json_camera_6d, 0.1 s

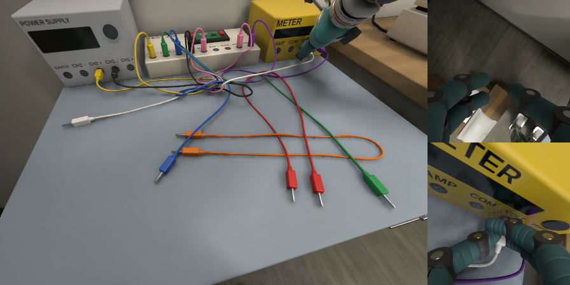R 239 -240 433, 9 -12 99, 71 -69 -15, 0, tips 0 -6 143, 12 -5 141, -12 12 147. L -496 -121 87, -33 53 78, 66 -45 60, 18, tips 0 18 146, 12 -18 147, -12 -17 147. Base. Head -15 52. Camera 234, 0 -61 -79
{"right": {"position": [0.239, -0.240, 0.433], "rotation": [-0.702, -0.712, -0.021, 0.706, -0.692, -0.149], "gripper": 0.000, "thumb": [0.000, -0.006, 0.143], "index": [0.012, -0.005, 0.141], "middle": [-0.012, 0.012, 0.147]}, "left": {"position": [-0.496, -0.121, 0.087], "rotation": [-0.671, -0.714, 0.202, 0.662, -0.453, 0.597], "gripper": 0.018, "thumb": [0.000, 0.018, 0.146], "index": [0.012, -0.018, 0.147], "middle": [-0.012, -0.017, 0.147]}, "base": [0.000, 0.000, 0.000], "head": [-0.254, 0.913]}

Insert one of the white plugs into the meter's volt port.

{"right": {"position": [0.237, -0.245, 0.438], "rotation": [-0.714, -0.700, -0.019, 0.692, -0.701, -0.176], "gripper": 0.000, "thumb": [0.000, 0.021, 0.126], "index": [0.012, -0.017, 0.133], "middle": [-0.012, -0.018, 0.131]}, "left": {"position": [-0.496, -0.122, 0.088], "rotation": [-0.671, -0.714, 0.203, 0.662, -0.452, 0.598], "gripper": 0.018, "thumb": [0.000, 0.018, 0.146], "index": [0.012, -0.018, 0.147], "middle": [-0.012, -0.017, 0.147]}, "base": [0.000, 0.000, 0.000], "head": [-0.251, 0.912]}
